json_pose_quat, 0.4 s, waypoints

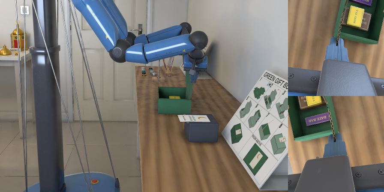R 596 -164 980, 1 57 -82, 100 -3 -1, 2. L 585 155 981, 5 -57 -82, -100 -10 1, 2. Base. Camera 456 -1642 1304, -5 96 -27, 100 6 2
{"right": {"position": [0.596, -0.164, 0.980], "rotation": [0.213, -0.684, -0.664, -0.213], "gripper": 0.002}, "left": {"position": [0.585, 0.155, 0.981], "rotation": [0.204, 0.707, -0.640, 0.219], "gripper": 0.002}, "base": [0.000, 0.000, 0.000]}

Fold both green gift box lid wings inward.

{"right": {"position": [0.574, -0.158, 0.979], "rotation": [0.164, -0.801, -0.516, -0.254], "gripper": 0.000}, "left": {"position": [0.563, 0.149, 0.978], "rotation": [0.154, 0.819, -0.489, 0.259], "gripper": 0.000}}
